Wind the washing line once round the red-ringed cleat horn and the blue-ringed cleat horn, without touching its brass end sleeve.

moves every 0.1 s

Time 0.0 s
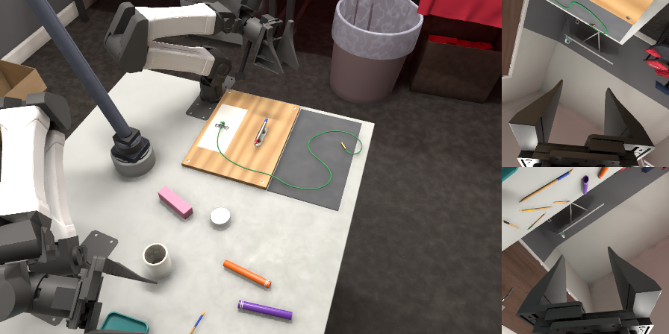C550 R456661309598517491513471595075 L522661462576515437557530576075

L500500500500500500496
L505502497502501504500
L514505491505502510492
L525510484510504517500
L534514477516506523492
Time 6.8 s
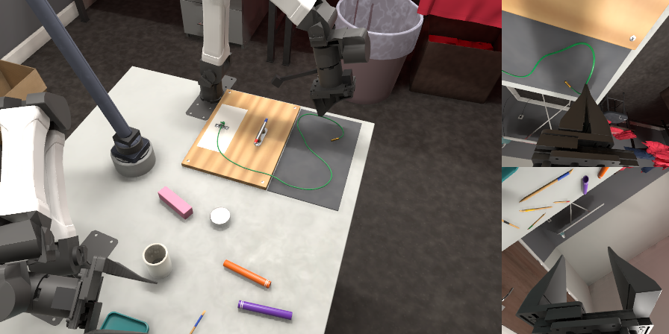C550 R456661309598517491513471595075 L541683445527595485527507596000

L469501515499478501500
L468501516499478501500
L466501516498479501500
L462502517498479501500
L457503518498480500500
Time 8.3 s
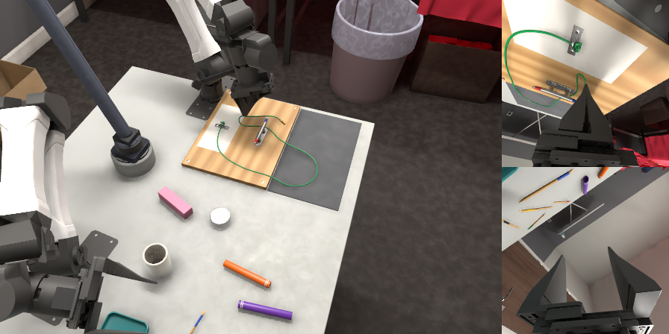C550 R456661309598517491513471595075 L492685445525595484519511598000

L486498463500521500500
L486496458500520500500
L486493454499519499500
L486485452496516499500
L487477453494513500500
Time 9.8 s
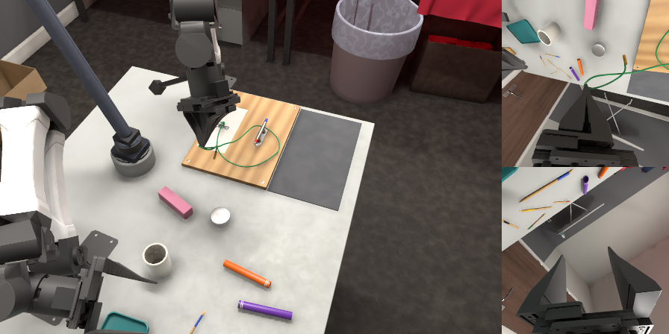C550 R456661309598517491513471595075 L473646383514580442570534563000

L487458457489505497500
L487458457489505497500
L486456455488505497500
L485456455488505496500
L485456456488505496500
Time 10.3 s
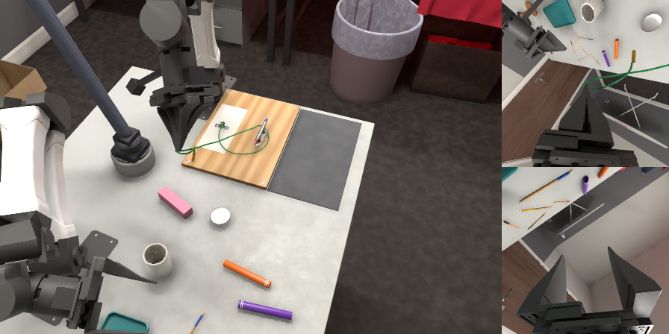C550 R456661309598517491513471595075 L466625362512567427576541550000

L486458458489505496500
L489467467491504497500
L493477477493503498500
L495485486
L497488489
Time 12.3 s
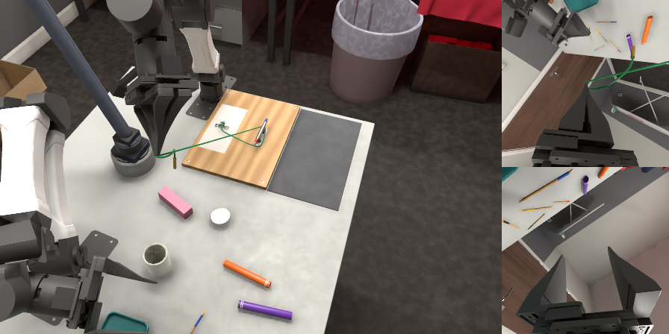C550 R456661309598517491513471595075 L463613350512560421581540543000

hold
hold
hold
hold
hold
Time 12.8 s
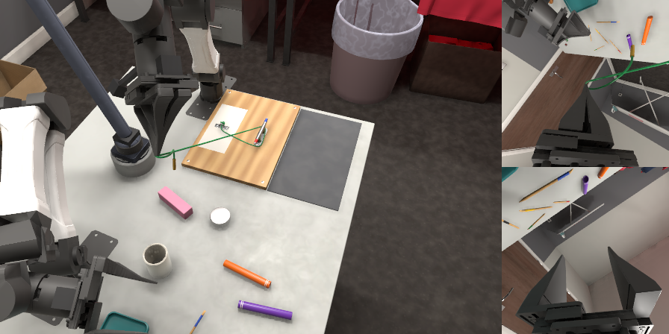C550 R456661309598517491513471595075 L463613350512560421581540543000

hold
L504491502496498502500
L513491514498496503500
L522493529500493503500
L531496541503491503500
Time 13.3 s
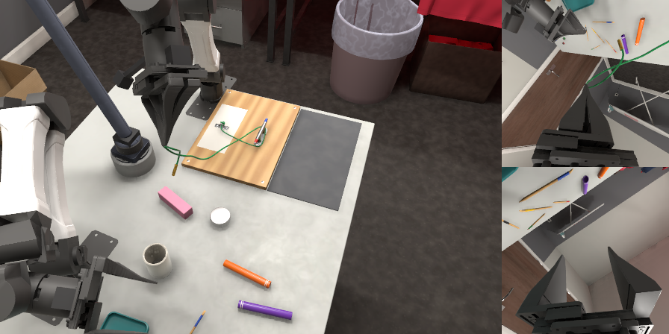C550 R456661309598517491513471595075 L467612356514562423578541547000

L535499549505490503500
L536501551506489503500
L536505552507489502500
L533509552509490502500
L519518545512494503500
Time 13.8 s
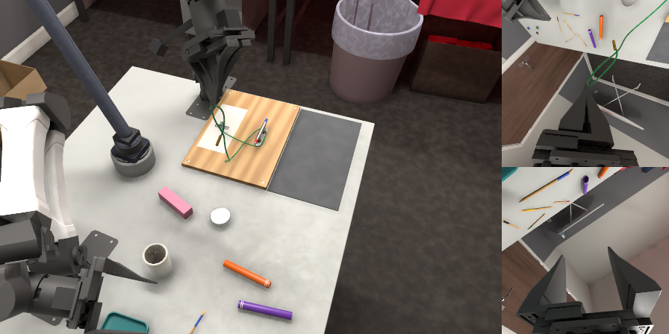C550 R456661309598517491513471595075 L484614380524570433567538564000

L502528535514499504500
L483536523516505505500
L471540517517509506500
L467542521518510506500
L472544530518509505500
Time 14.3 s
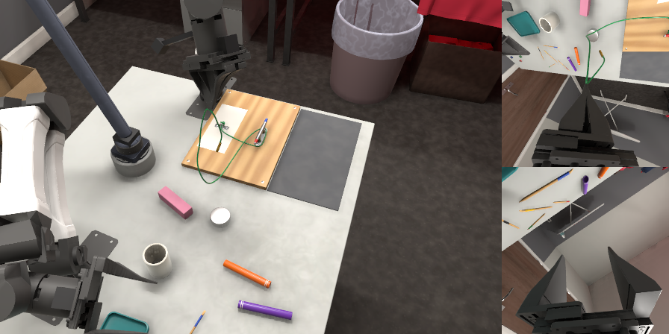C550 R456661309598517491513471595075 L477630392514586452570526567000

L483546538516505505500
L495546543513501504500
L507546542508495502500
L518546538503491501500
L528546528500487501500
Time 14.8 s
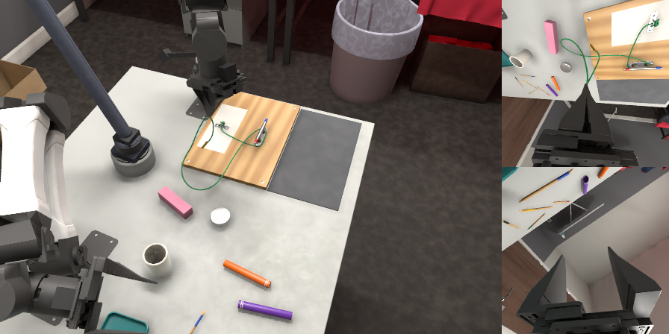C550 R456661309598517491513471595075 L476652411510594468567517572000

L535546516500484500500
L536545498500485500500
L531544483500489500500
L518541471500496500500
L505538466500501500500
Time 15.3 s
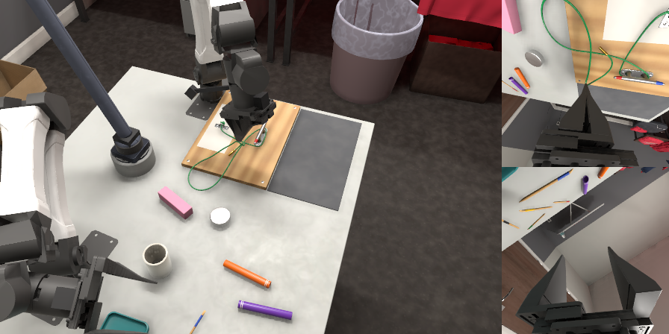C550 R456661309598517491513471595075 L490672408516594470552517583000

L495534464500505500500
L491530467500507500500
L491522474500506500500
L493515481500504500500
L495508489
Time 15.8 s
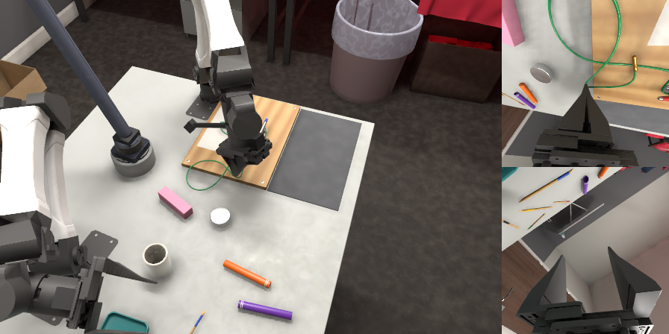C550 R456661309598517491513471595075 L488684395514594469559518579000

L498504495500501500500
hold
hold
hold
L500500499500500500519
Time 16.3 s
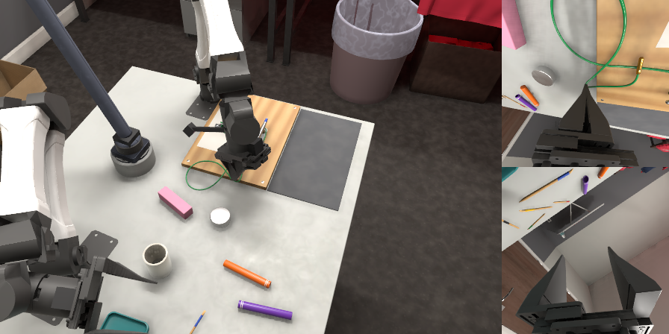C550 R456661309598517491513471595075 L487686394513594469560517578000

hold
hold
L500500500
hold
L500492500
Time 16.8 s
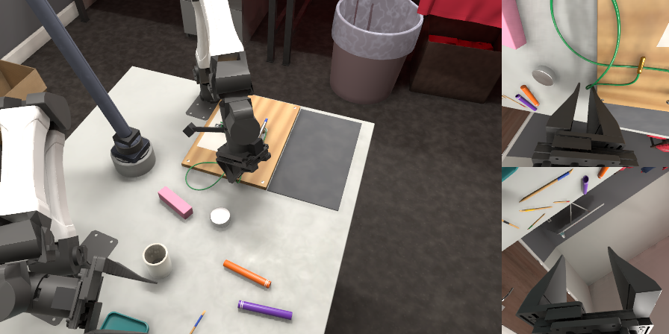C550 R456661309598517491513471595075 L487686393513594469560517578019

L500482500500500500522
L499467501
L498455503500500500540
L497451505500500500534
L496454507
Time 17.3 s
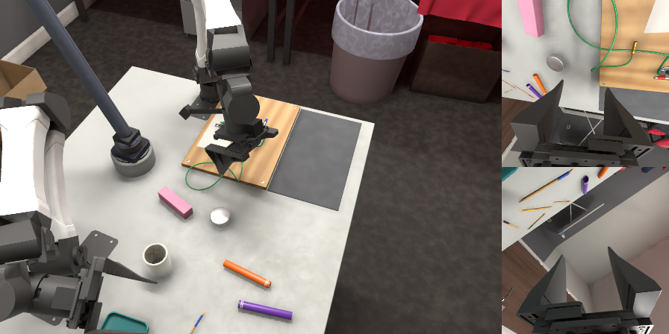C550 R456661309598517491513471595075 L486670394513594469560518578075

L497468507
L498483504
hold
hold
hold
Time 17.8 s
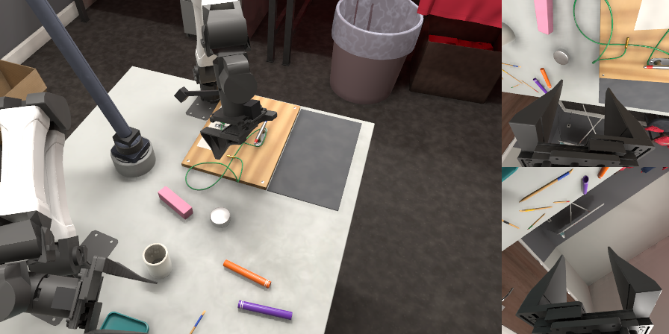C550 R456661309598517491513471595075 L485662396513594469560518578075

hold
hold
hold
hold
hold
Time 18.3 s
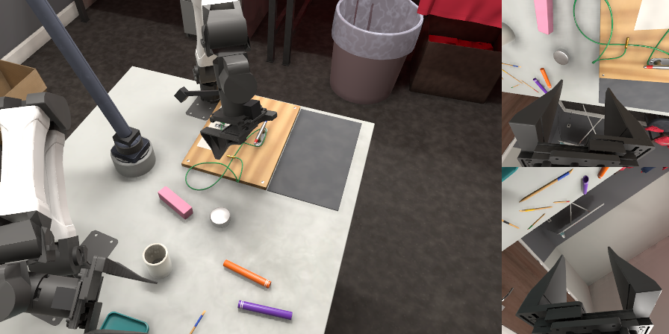C550 R456661309598517491513471595075 L485662396513594469560518578075

hold
hold
hold
hold
hold
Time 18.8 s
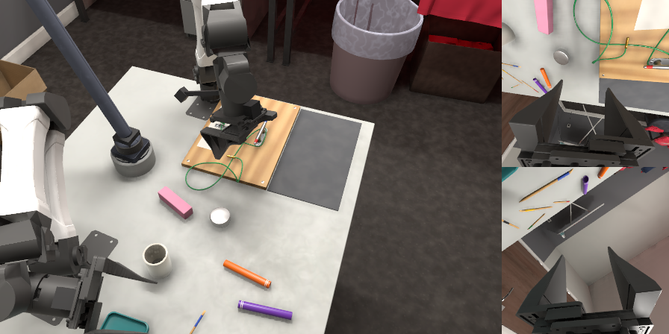C550 R456661309598517491513471595075 L485662396513594469560518578075

done
